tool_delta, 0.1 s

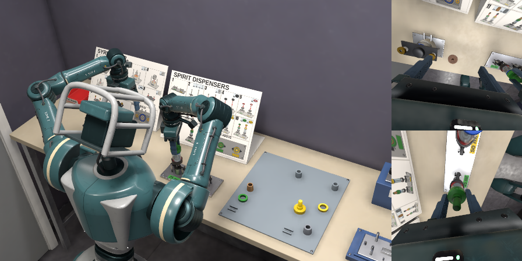R -162 1151 1346, 0 100 0, -18 0 -98, 41. L -362 1054 1522, 0 100 0, 85 0 -53, 110. Base. Camera 2175, -5 62 78, 100 7 0

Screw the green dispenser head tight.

R501500500500500554494 L500500500
